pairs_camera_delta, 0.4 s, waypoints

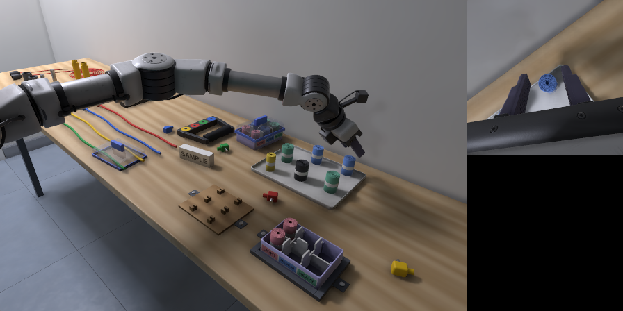R 320 -22 850, 61 53 58, 36 47 -81, 47. Base. Camera 499, 1 -86 -51

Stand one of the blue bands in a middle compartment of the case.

position x=+0 y=+21 z=+13 rotation rx=+0.3 ry=+0.2 rz=-0.4 grip=-40 | base forward=+0 left=+0 turn_left=+0.0
